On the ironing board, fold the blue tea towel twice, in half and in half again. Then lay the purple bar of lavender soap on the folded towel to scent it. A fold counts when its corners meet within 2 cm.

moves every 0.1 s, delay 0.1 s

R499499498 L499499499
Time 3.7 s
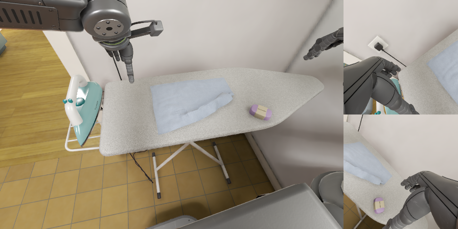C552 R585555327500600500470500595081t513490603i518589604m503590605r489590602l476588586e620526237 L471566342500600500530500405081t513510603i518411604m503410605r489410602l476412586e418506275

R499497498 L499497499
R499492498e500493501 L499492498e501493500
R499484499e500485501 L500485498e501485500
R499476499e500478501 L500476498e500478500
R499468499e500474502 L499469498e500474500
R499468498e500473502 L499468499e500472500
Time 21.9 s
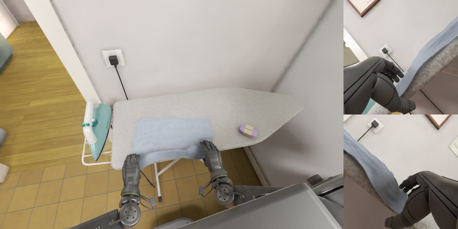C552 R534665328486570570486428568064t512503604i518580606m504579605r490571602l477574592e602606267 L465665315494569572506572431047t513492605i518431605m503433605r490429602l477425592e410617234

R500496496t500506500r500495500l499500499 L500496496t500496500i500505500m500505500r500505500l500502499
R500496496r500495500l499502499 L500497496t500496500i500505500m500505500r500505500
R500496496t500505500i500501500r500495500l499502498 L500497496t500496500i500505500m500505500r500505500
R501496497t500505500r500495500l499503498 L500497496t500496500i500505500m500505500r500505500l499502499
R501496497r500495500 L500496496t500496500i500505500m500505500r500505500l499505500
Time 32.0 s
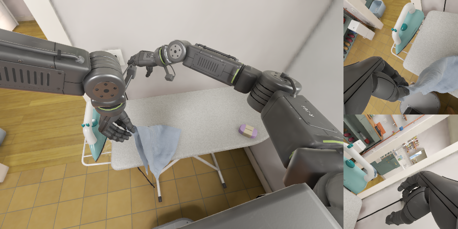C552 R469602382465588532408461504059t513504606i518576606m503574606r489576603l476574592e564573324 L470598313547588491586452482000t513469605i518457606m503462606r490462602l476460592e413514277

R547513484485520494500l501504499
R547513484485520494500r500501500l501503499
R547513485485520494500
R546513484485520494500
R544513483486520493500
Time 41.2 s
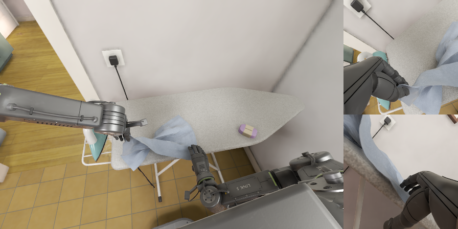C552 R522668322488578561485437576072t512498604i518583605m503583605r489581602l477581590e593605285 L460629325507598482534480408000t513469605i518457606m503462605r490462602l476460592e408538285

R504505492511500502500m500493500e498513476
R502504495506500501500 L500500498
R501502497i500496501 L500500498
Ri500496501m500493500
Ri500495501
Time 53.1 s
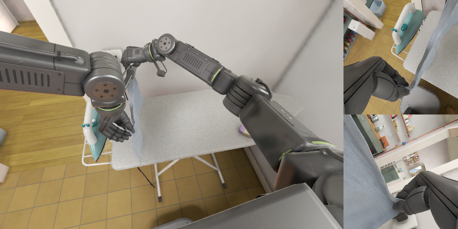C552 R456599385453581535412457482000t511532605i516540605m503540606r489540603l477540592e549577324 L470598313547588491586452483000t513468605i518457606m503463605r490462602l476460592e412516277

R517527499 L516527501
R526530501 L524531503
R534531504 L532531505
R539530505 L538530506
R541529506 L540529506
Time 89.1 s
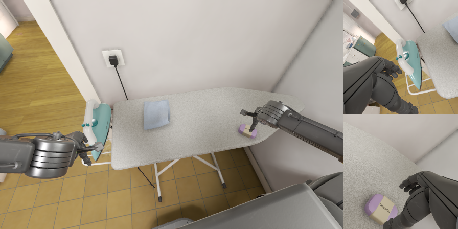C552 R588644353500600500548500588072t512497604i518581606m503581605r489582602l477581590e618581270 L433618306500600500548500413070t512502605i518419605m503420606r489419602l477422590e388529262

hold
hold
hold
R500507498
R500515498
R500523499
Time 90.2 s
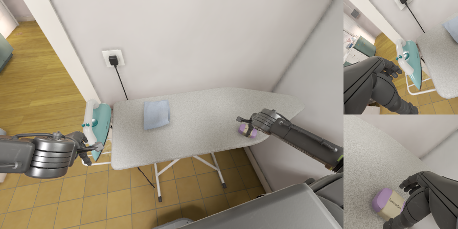C552 R587655353500600500548500588072t512497604i518581606m503581605r489582602l477581590e614589269 L433618306500600500548500413070t512502605i518419605m503420606r489419602l477422590e388529262

R500512499
hold
hold
hold
hold
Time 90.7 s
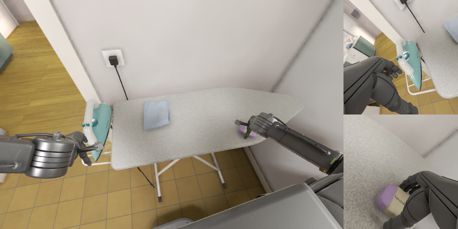C552 R588659353500600500548500588072t512497604i518581606m503581605r489582602l477581590e613592269 L433618306500600500548500413070t512502605i518419605m503420606r489419602l477422590e388529262

Rt500504500i500498500m500497500r500497500l500497501
Rt500509500i500493500m500492500r500492500l500492502
Rt500513500i500489500m500488500r500488500l500487502
Rt500513500i500489500m500488500r500488500l499491500
Rt500506500i500490500m500490500r500490500l499497499
Rt500498500i500500499m500499500r500495500l499499499
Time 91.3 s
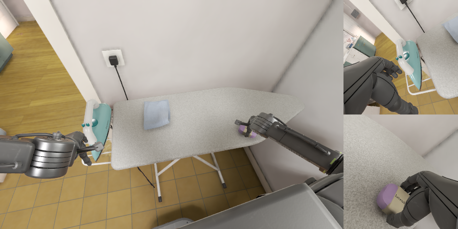C552 R588659353500600500548500588048t513509604i518570606m503569606r489569602l477566592e613592269 L433618306500600500548500413070t512502605i518419605m503420606r489419602l477422590e388529262

Rt500506500i500499500
Rt500514499i500498500m500500499
Rt501517498i500493500m500496499r500498500l500501500
hold
Rt500515498i500490499m500493499r500496499l500499500
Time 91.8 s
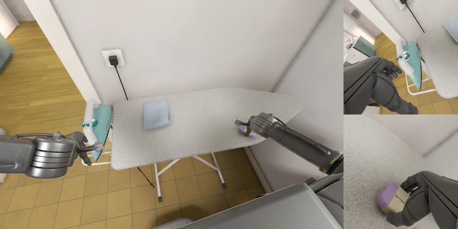C552 R588659353500600500548500588047t513510605i518570606m503569605r489567602l476566592e613592269 L433618306500600500548500413070t512502605i518419605m503420606r489419602l477422590e388529262

hold
hold
R499489499m501495499
R498478499
R494465500e510480506
R488458502500499500500
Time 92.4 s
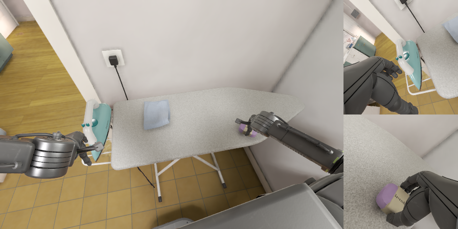C552 R587656353500600500548500588046t514510605i518569605m504568605r489566602l476565592e613591269 L433618306500600500548500413070t512502605i518419605m503420606r489419602l477422590e388529262

R472463506500496500500
R456471511500492500500
R442482515500490500500
R435490517500488500500
R432494517500488500500
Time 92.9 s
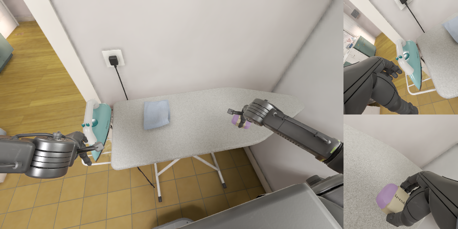C552 R574645357500600500541500591046t514510605i518569605m504568605r489566602l476565592e612590274 L433618306500600500548500413070t512502605i518419605m503420606r489419602l477422590e388529262

R430496517500488500500t498516498i499492499m500495499r501497500
R430496517500488500500
R430497518500488500500e456522534
R430497518500488501500e459512538
R430497518501489501500e460504540
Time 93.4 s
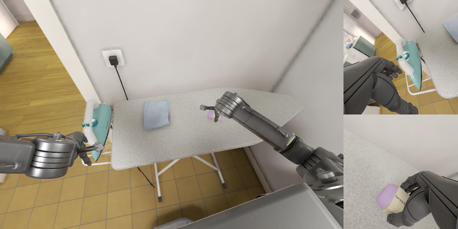C552 R547644363501600500526500596046t512510605i517568605m503568605r490567602l476565592e597602286 L433618306500600500548500413070t512502605i518419605m503420606r489419602l477422590e388529262

R430497518501489501500e458502538
R431497518501488500500
R431497518500488500500
R431497517500488501500
R431497517500488501500t501516498i500492499
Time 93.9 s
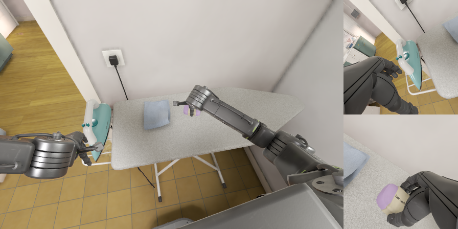C552 R520643371501600500511500599046t512510605i517568605m503568605r490567602l476565592e580604299 L433618306500600500548500413070t512502605i518419605m503420606r489419602l477422590e388529262

R431497517501488501500
R431497517501489500500
R432498517501489500500
R439504515500490500500
R449510513500490501500
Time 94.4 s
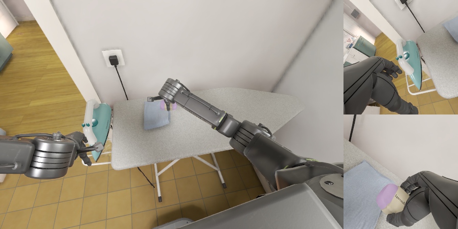C552 R493642378501600500495500600046t513510605i518568605m503568605r490566602l476565592e557604308 L433618306500600500548500413070t512502605i518419605m503420606r489419602l477422590e388529262

R464519509
R478526505e474497501
R489528502e483499499
R496526500
R500518499
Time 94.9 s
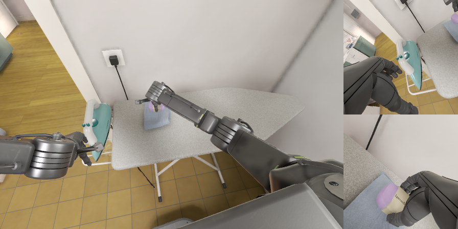C552 R480650381501600500488500599046t513510605i518568605m503568605r490566602l476565592e543602310 L433618305500600501548500413070t512502605i518419605m503420606r489419602l477422590e388529262

R501510499
hold
hold
hold
hold
hold
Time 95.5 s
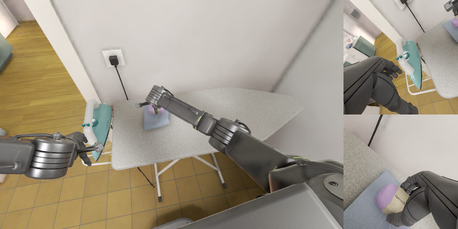C552 R480654381500600500488500599046t513510605i518568605m503568605r490566602l476565592e542602309 L433618306500600501548500413070t512502605i518419605m503420606r489419602l477422590e388529262

hold
R502499499
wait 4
R501501499
R501503499
R501504499
R501505499
R501505499
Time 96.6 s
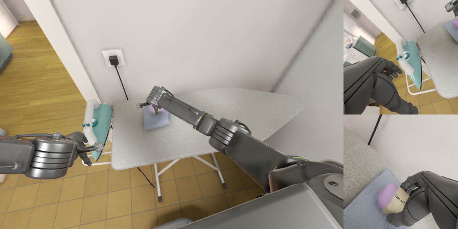C552 R480655381500600500488500599046t513510605i518568605m503568605r490566602l476565592e542602309 L433618306500600501548500413070t512502605i518419605m503420606r489419602l477422590e388529262

R501505499
R501505499
R501505499
R501505499
R501505499
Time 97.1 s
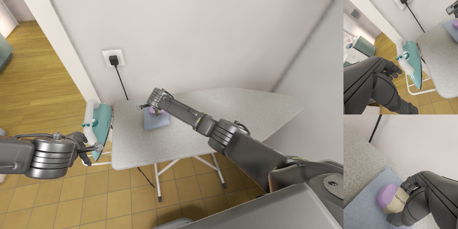C552 R481658381500600500488500599046t513510605i518568605m503568605r490566602l476565592e541603309 L433618306500600501548500413070t512502605i518419605m503420606r489419602l477422590e388529262

R501505499
R501499499
hold
hold
hold
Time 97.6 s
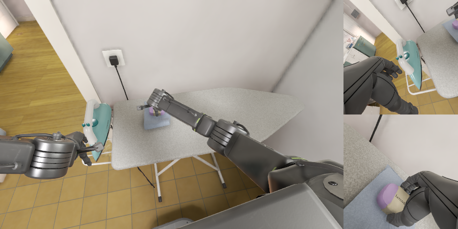C552 R480658381500600500488500599046t513510605i518568605m503568605r490566602l476565592e541603309 L433618306500600501548500413070t512502605i518419605m503420606r489419602l477422590e388530262

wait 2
Rt500512499i500494500m500497500r500498500
Rt500504500i500498500m500499500r500499500
Rt500499500i500501500m500501500r500501500l500501500
Rt500499500i500501500m500501500r500501500l500502500
Rt500499500i500502500m500502500r500502500l500503500
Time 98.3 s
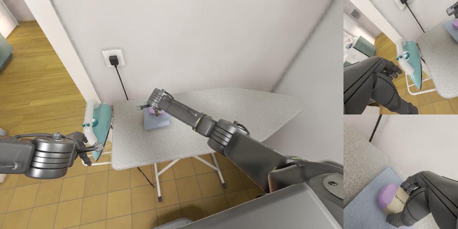C552 R480658381500600500488500599048t513508605i518569605m503569605r490567602l476565592e541603309 L433618306500600501548500413070t512502605i518419605m503420606r489419602l477422590e388529262

Rt500498500i500502500m500503500r500503500l500503500
Rt500494500i500505500m500506500r500508500l500507500
Rt500494500i500506500m500506500r500509500l500511499
hold
Rl501504499
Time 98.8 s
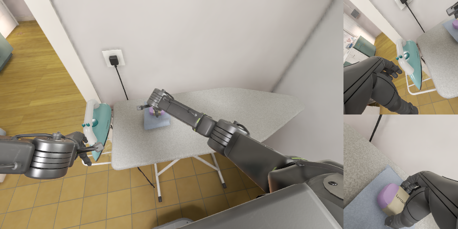C552 R481658381500600500488500599057t513504605i518573605m503574605r489573602l476572592e541603309 L433618306500600501548500413070t512502605i518419605m503420606r489419602l477422590e388529262

hold
hold
R501490499
R501480499t500501500
R501469499
R501462499t500497500i500503500m500504500r500503500l500503499
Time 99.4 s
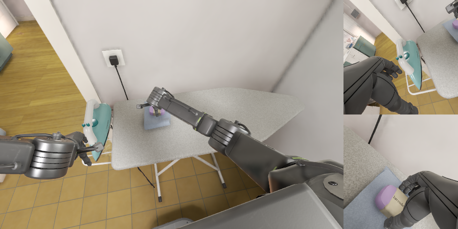C552 R481655381500600500488500599063t513501605i518577605m503576605r489578602l477579590e542603309 L433618306500600501548500413070t512502605i518419605m503420606r489419602l477422590e388529262

R504459497t500492500i500509500m500509500r500508500l500507497
R508458495t500488499i500510500m500512500r500511500l500508496
R518458489i500508499r500509500l499507496
R528458484
R538458479e551486508
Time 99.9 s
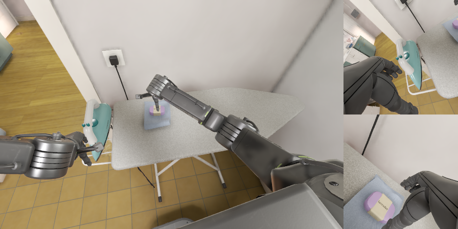C552 R483639380500600500488500599081t513490603i518588605m503589605r489589602l477586587e547601311 L433618306500600500548500412070t512502605i518419605m503420606r489419602l477422590e389529262

R545459476l500502499e566465516
R548462475e572449520
R547467474e566447515
R539475478e551456508
R529481483e536468503
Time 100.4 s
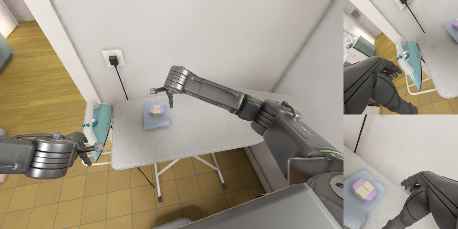C552 R499624371500600502488498599081t513489603i518589604m503589605r489590602l477588586e570590316 L433618306500600500548500412070t512502605i518419605m503420606r489419602l477422590e388529262

R517489489e520481501
R509494494
hold
hold
hold
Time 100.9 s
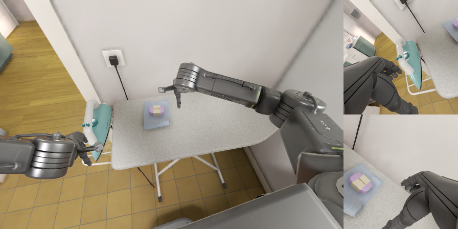C552 R505621368500600500488500599081t513489603i518589604m503589605r489590602l477588586e580581316 L433618306500600500548500413070t512502605i518419605m503420606r489419602l477422590e388529262

hold
hold
hold
hold
hold
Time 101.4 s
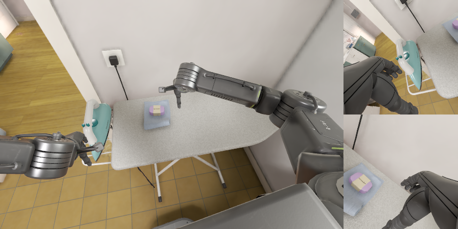C552 R505621368500600500488500599081t513489603i518589604m503589605r489590602l477588586e580581316 L433618306500600501548500413070t512502605i518419605m503420606r489419602l477422590e388529262

hold
hold
hold
hold
hold
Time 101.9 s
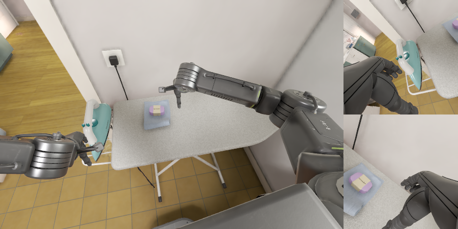C552 R505621368500600500488500599081t513489603i518589604m503589605r489590602l477588586e580581316 L433618306500600501548500413070t512502605i518419605m503420606r489419602l477422590e388529262

done
